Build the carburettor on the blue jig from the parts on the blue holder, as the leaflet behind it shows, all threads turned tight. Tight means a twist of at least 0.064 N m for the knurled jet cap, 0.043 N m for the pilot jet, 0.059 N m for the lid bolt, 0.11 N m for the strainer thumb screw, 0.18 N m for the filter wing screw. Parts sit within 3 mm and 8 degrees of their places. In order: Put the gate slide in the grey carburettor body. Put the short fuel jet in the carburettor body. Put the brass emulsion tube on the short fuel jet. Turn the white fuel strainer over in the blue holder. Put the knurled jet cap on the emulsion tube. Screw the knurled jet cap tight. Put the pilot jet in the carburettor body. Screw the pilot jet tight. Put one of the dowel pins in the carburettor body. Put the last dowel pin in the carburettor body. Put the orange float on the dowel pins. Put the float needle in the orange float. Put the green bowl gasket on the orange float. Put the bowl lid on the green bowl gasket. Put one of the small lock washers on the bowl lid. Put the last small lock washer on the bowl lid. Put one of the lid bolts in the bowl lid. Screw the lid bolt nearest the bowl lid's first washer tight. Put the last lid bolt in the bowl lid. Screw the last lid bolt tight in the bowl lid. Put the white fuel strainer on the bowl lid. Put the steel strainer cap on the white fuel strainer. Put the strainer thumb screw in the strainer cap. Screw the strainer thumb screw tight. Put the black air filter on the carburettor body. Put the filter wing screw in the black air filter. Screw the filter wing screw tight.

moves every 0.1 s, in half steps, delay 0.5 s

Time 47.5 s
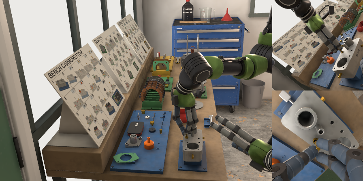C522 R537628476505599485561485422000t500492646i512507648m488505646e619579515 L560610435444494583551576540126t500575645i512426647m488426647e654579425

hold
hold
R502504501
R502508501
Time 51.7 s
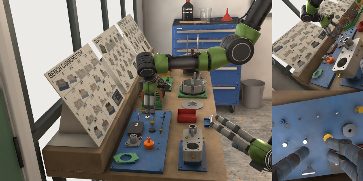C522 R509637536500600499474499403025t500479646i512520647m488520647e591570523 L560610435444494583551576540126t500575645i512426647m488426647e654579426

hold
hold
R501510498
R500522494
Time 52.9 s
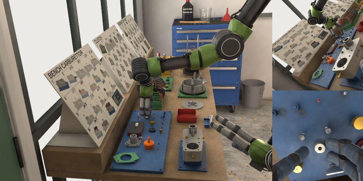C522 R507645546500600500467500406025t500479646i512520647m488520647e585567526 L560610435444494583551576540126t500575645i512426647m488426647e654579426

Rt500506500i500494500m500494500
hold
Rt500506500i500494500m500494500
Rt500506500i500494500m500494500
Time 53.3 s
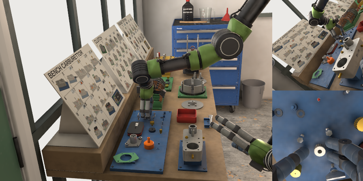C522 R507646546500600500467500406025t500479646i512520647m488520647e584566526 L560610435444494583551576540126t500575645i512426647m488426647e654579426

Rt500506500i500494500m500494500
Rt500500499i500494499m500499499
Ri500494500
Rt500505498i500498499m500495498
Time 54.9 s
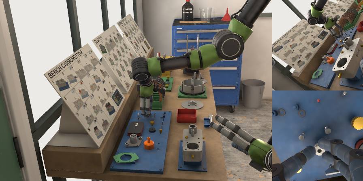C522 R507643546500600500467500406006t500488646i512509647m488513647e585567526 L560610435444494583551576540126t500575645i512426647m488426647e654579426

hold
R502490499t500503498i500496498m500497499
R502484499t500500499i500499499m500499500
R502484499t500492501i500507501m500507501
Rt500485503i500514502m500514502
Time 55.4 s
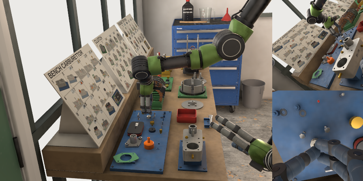C522 R507642546500600500467500406000t500496643i512505645m488505645e585567526 L560610435444494583551576540126t500575645i512426647m488426647e654579426

Rt500484503i500515502m500515502
Rt500489501i500511501
Rm500505500
Rt500498500
hold
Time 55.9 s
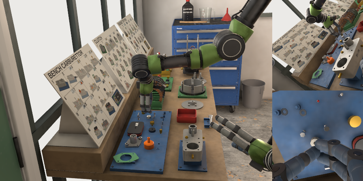C522 R507640546500600500467500406000t500494643i512505645m488506645e586567526 L560610435444494583551576540126t500575645i512426647m488426647e654579426

hold
R507510504
R512520507
R512530507
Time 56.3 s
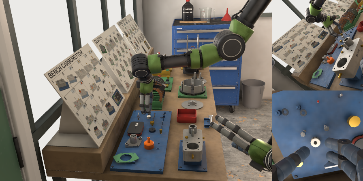C522 R507640546500600500467500406024t500479645i512520647m488520647e586567526 L560610435444494583551576540126t500575645i512426647m488426647e654579426

R510530505
R505526503
R502518501
hold
R502504499
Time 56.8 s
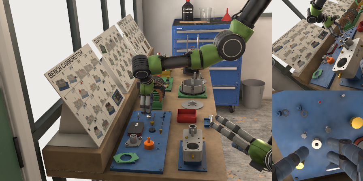C522 R507642547500600500467500406025t500478646i512520647m488520647e586568526 L560610435444494583551576540126t500575645i512426647m488426647e654579426

hold
Rt500505500i500495500m500496500
Ri500494500m500495500
Rt500506500
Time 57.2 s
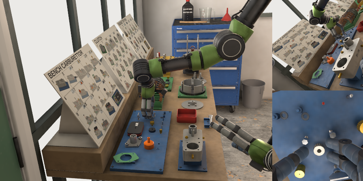C522 R508646547500600500467500406025t500478646i512520647m488520647e586567527 L560610435444494583551576540126t500575645i512426647m488426647e654579426

Rt500506500i500494500m500495500
Rt500506500i500494500m500495500
Rt500506500i500494500m500495500
Rt500500499i500494500m500500499
Ri500494499m500500499
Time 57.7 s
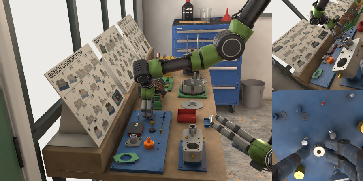C522 R508646547500600500467500406019t500481646i512518647m488518647e586567527 L560610435444494583551576540126t500575645i512426647m488426647e654579426

Rt500503499i500499499m500497499
Rt500508498i500498498m500495499
Rt500510497i500497498m500493498
Rt500508497i500495498m500493498
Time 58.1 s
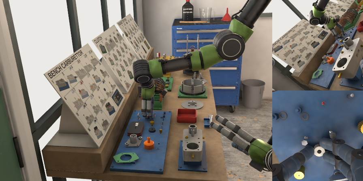C522 R508646547500600500467500406009t500487646i512511647m488515647e586567527 L560610435444494583551576540126t500575645i512426647m488426647e654579426

Rm500492498
R502494499t500506498i500497499m500492497
R502486499m500491497
R502476499
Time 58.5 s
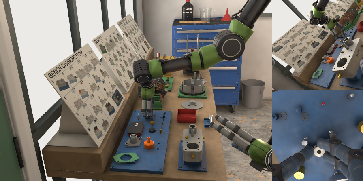C522 R508646547500600500467500406007t500487646i512508646m488515647e586567527 L560610435444494583551576540126t500575645i512426647m488426647e654579426

R502470499t500504499i500501501
R502476499t500503499i500499500m500497499
Rt500504498
hold
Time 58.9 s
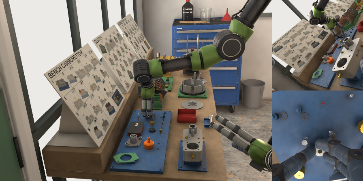C522 R508646547500600500467500406003t500489645i512505645m488515647e586567527 L560610435444494583551576540126t500575645i512426647m488426647e654579426

Rm500497499
hold
hold
R502490501t500502499i500500499m500498499
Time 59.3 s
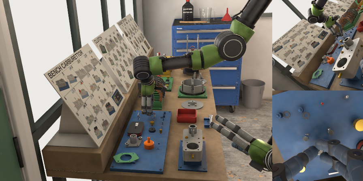C522 R508642547500600500467500406000t500492644i512505645m488510646e587568527 L560610435444494583551576540126t500575645i512426647m488426647e654579426

R502484501500498500500t500498500i500504500m500499500
R502484501500492500500t500490501i500512501m500506500
R502488499500482500500t500488502i500514502m500508501
R502494499500470500500i500513502m500509501
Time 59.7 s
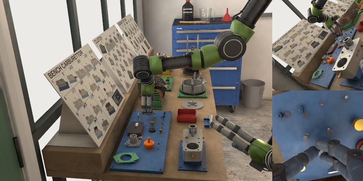C522 R508642547500600500467500406000t500493644i512505645m488510646e587568527 L560610435444494583551576540126t500575645i512426647m488426647e654579426

R500496500500460500500i500506501m500505501
R502498499501452502500m500502500
R500498500501450502500t500499500
R500498500501448502500
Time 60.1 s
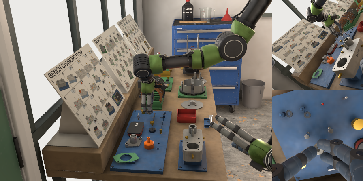C522 R508640547500600500469500405006t500488644i512510645m488512646e588568527 L560610435444494583551576540126t500575645i512426647m488426647e654579426

R502500499500448500500
R502498499500448500500
R502500499501448502500
R500498500501448502500
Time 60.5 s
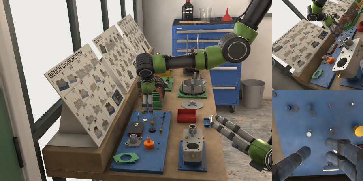C522 R508640547500600500490500401021t500481646i512519647m488519647e591570526 L560610435444494583551576540126t500575645i512426647m488426647e654579426

R502500501501450502500
R501498502501458502500
R502498499500468500500
R500498500500480500500
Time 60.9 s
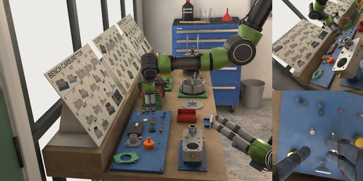C522 R508640547500600500518500402021t500481646i512519647m488519646e596573526 L560610435444494583551576540126t500575645i512426647m488426647e654579426

hold
hold
hold
hold
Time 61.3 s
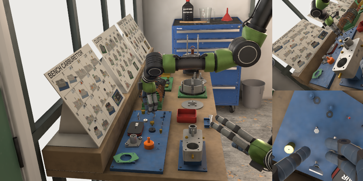C522 R508640547500600500542500409021t500481646i512519647m488519646e601575526 L560610435444494583551576540126t500575645i512426647m488426647e654579426

R489492526500508500500t500498500i500502500m500502500
R475488551500518500500
R464492571500524500500
R464502571500522500500
R475506551501516502500
